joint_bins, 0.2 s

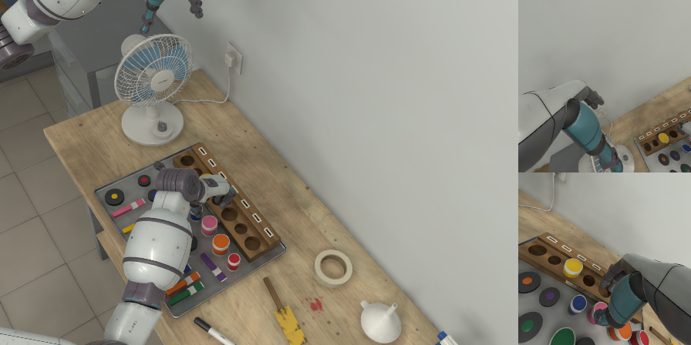R joints 55 32 -48 93 29 -76 44, 787 -153 103, 0 0 -100, 100 -2 0, 53, tips 21 22 153, 33 94 155, 9 95 154. L joints 91 15 -35 79 37 -110 32, 816 92 582, 0 0 -100, -100 0 0, 119, tips 21 14 152, 30 -130 154, 6 -130 154. Torso joints 562. Base. Camera 283 -814 1371, 44 43 -79, 79 -60 12

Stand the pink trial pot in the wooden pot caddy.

124 133 129 131 127 130 127 112 128 128 128 128 128 128 128 128 128 128 128 128 128 128 128 128 255 128 128 128 128 128 128 128 128 128 128 128 128 128
